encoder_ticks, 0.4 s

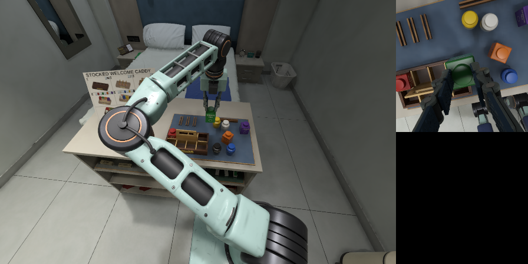R joints -71 72 -104 100 -105 -91 -35, 525 147 1039, 17 0 -98, 4 -100 1, 30. Torso joints 347. Base. Camera -3 145 1479, 64 8 -76, 12 -99 0
1243,2863,864,3186,848,1008,1650,30,347,0,0,2048

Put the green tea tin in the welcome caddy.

1163,2894,865,3122,874,989,1808,0,347,0,0,2048
